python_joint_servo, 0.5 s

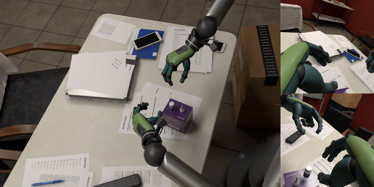R joints 92 20 -112 99 45 -18 74, 516 133 981, -5 43 -90, 68 68 28, 32, tips 15 23 124, 24 71 126, 6 70 125, -10 40 66, -22 39 60. L joints 9 53 -9 96 106 -45 8, 543 281 973, 4 -85 -52, -100 1 -10, 42, tips 15 -18 124, 24 -75 125, 7 -75 125, -10 -40 66, -21 -39 59. Camera 171 766 1998, 36 -43 -83, -87 -47 -14
right.servo_j([1.597, 0.350, -1.949, 1.721, 0.779, -0.313, 1.283])
right.gripper.move(0.032)
right.move_thumb(0.015, 0.023, 0.124)
right.move_index(0.024, 0.071, 0.126)
right.move_middle(0.006, 0.070, 0.125)
right.move_ring(-0.010, 0.040, 0.066)
right.move_little(-0.022, 0.039, 0.060)
left.servo_j([0.165, 0.918, -0.164, 1.681, 1.842, -0.780, 0.138])
left.gripper.move(0.042)
left.move_thumb(0.015, -0.018, 0.124)
left.move_index(0.024, -0.075, 0.125)
left.move_middle(0.007, -0.075, 0.125)
left.move_ring(-0.010, -0.040, 0.066)
left.move_little(-0.021, -0.039, 0.059)

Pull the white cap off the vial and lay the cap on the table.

right.servo_j([1.951, -0.117, -2.451, 1.504, 1.228, 0.024, 1.122])
right.move_index(0.023, 0.070, 0.126)
right.move_little(-0.021, 0.038, 0.059)
left.servo_j([0.389, 0.788, -0.350, 1.442, 1.838, -1.074, -0.096])
left.move_little(-0.022, -0.039, 0.059)
